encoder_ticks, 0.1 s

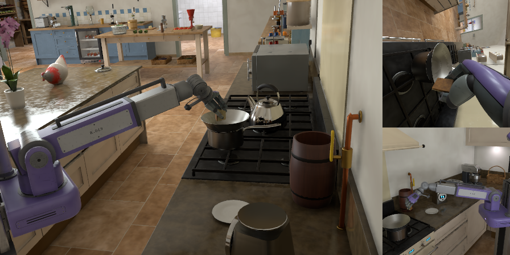R joints 4 100 146 28 -57 -86, 811 17 1123, 53 -25 -81, 44 90 2, 14, tips 15 29 122, 21 60 122, 4 55 123, -13 53 119, -27 55 107. Torso joints 681. Camera -102 -1290 1661, 47 81 -35, 85 -53 -7
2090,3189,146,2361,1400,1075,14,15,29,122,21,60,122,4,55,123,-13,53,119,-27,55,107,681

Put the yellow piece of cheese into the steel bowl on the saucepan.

2042,3180,179,2344,1418,1097,0,16,42,118,21,57,122,4,51,121,-13,53,119,-27,55,108,681
